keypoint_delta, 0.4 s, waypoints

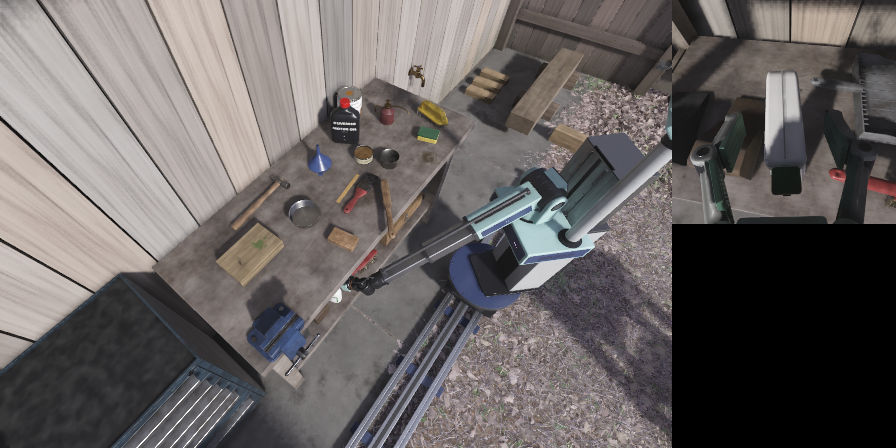R -88 1637 706, -75 52 41, 48 0 87, 72. Base. Camera 2174, -3 84 54, 100 4 0

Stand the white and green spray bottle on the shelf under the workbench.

R572489461500500494496500496
